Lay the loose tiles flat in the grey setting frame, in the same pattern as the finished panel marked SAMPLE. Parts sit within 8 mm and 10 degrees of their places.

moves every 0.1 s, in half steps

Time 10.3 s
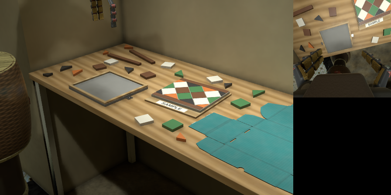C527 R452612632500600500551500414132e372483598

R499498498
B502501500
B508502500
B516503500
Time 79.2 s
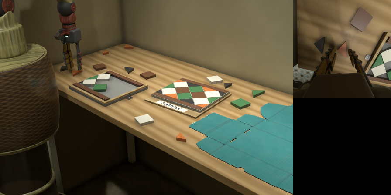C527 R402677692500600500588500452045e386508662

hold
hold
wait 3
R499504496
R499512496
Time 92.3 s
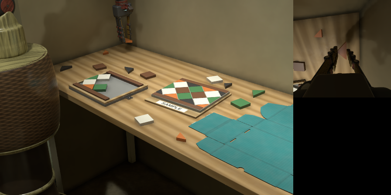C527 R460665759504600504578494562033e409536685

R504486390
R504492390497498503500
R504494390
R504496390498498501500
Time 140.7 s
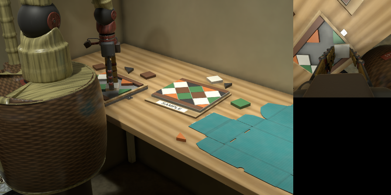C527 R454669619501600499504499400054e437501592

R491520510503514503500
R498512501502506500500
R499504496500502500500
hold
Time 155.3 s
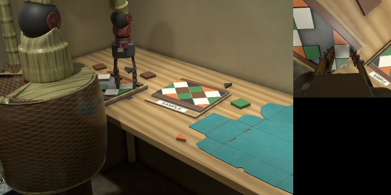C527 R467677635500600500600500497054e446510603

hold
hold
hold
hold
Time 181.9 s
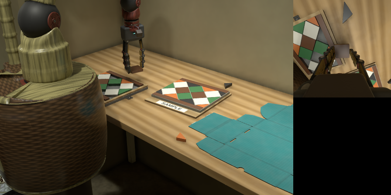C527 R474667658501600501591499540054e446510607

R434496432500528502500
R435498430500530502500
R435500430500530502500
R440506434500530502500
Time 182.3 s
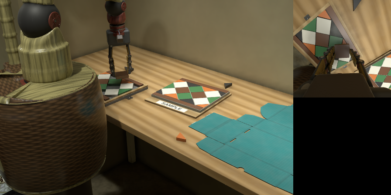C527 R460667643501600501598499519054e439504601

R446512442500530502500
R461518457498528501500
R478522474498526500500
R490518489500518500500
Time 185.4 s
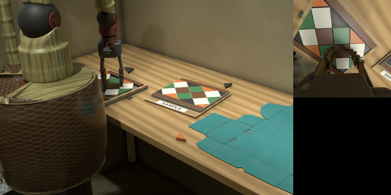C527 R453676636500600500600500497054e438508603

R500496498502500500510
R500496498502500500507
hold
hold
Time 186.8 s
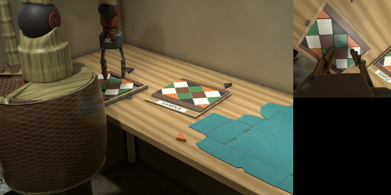C527 R455668644500600501600500497061e436504602

R524484596500490500500
R524490596500486500500
R524494594502484499500
R524496594502482499500
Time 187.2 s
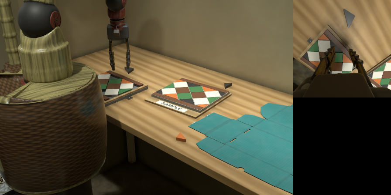C527 R461667665500600499600500507048e438510611

R524500594502482500500
R525506593502484500500
R522516586502484499500
R519524575502482499500
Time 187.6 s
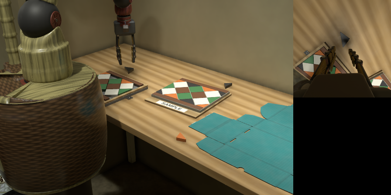C527 R466669686500600499598500520048e441519622

R513532548502482499500
R506532524502484499500
R501524506504490501500
R498510500504494501500
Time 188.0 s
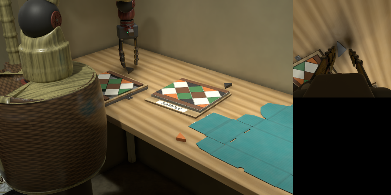C527 R468676693500600499595500530048e443527628

R499502496
hold
hold
R500496498
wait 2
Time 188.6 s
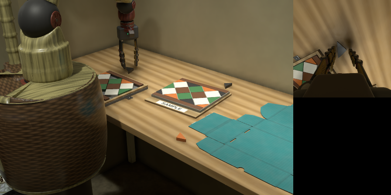C527 R468677693500600500595500532048e443527628

hold
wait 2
R499504498
R499512498499502498500
R499514498
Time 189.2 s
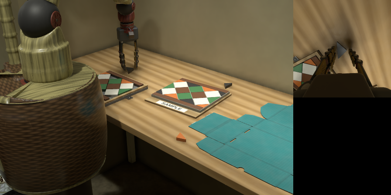C527 R468679693501600500595500531048e443529629

R499510498500500500481
R499504496
R499500496
hold
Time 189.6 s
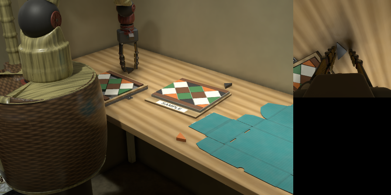C527 R468681693500600500595500531048e443530629

hold
hold
hold
hold
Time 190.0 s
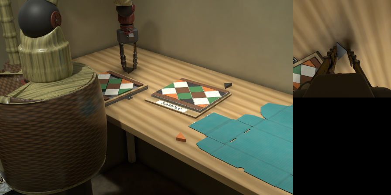C527 R468681693500600500595500531036e443530629

hold
R499486498
R499474496500500500490
R495456486
R491444471
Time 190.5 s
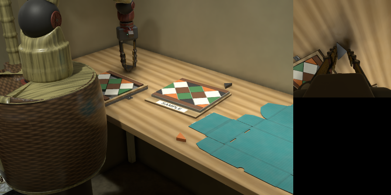C527 R468676692500600500595500531036e442526627

R481444444500498500500
R471452419500496500500
R464466405498490500500
R463478400498484500500
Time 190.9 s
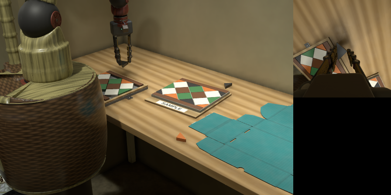C527 R463667680501600501594499533036e438513616

R463488400498482501500
R463492398498482501500
R461496398498482501500
R461498398498482500500
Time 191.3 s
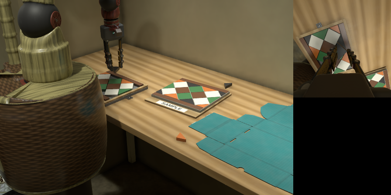C527 R454665655501600500588500547036e434505605

R461502398500482500500
R463506398500482502500
R466510405498482501500
R469516416498482500500
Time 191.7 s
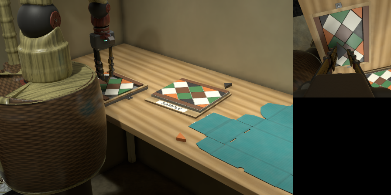C527 R446667634500600500581500559036e430500596

R476524439498484500500
R486528464500484500500
R494522484500488500500
R498512493500494500500
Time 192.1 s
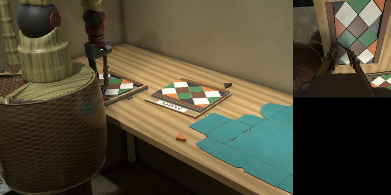C527 R442672625501600500574500567036e430503597

R499502496
hold
hold
hold
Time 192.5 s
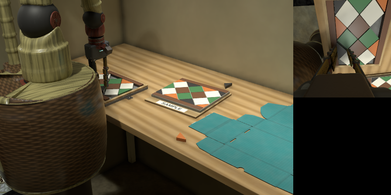C527 R442673625501600500573500568036e431503597

hold
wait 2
R500498498
R500500500
R500502500500500502500
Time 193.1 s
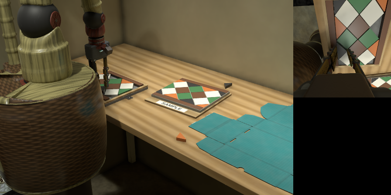C527 R442674625500600500573500568036e431504598

R500502500
R500504498
R499504496
R499504496
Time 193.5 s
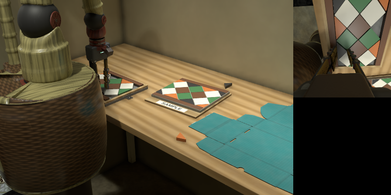C527 R442675625500600499573501568036e432505599

R499504498
R500504498
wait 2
R499496498
hold
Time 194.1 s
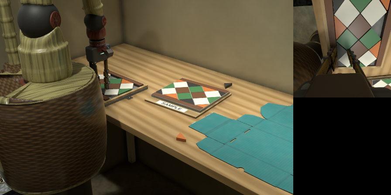C527 R442676625500600499573501568036e432506600

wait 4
R500496498500500500510
R500496498500500500508
hold
hold
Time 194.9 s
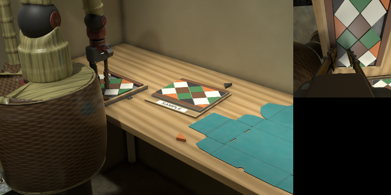C527 R442676626500600499573501568036e432506600

hold
hold
hold
R499498498
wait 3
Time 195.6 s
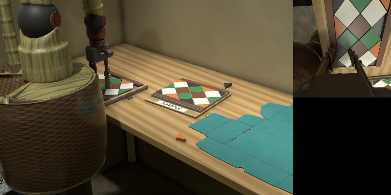C527 R442676626500600499573501568044e432506600

R499486498
R498476500
R488462514
R476456531
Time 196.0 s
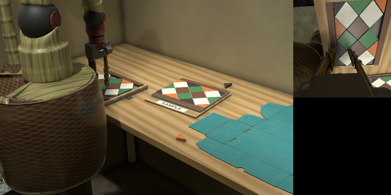C527 R441672627500600499573501568044e430502597

R459460558500506500500
R444470577500514500500
R439480588500528500500
R437488590502540500500
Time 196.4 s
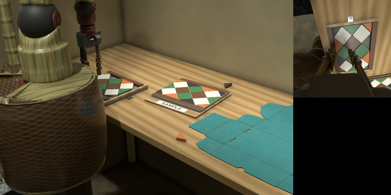C527 R431665643501600499580500560044e421500600

R437492590501546502500
R437494588501548502500
R437496590501550502500
R437498588502550500500
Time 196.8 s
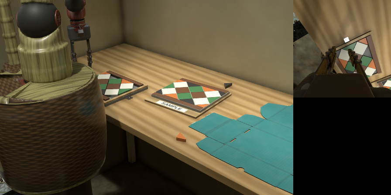C527 R417665663500600499596500528044e414505609

R437498590502548500500
R435498589501548502500
R437498590501550502500
R437500588502550500500
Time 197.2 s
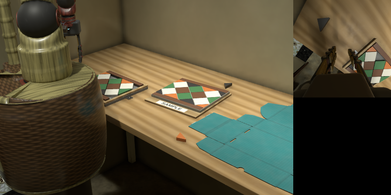C527 R403665683500600499600500491044e406511619

R437506588502548500500
R439510588502548500500
R443522581502548500500
R452530569502548500500
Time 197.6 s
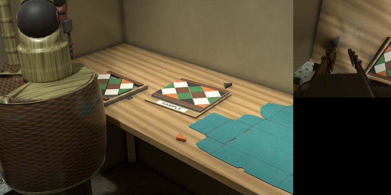C527 R390668702501600499590499456044e399522630

R467538543504546501500
R485536521504542501500
R495526505502530500500
R500512500502518500500
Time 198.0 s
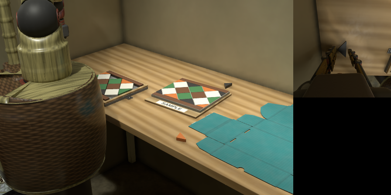C527 R386676709501600499574499433044e396531636

hold
hold
R499498498
hold
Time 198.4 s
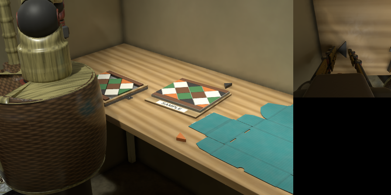C527 R386677709501600500570499429044e396531636

hold
hold
hold
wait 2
R501502496
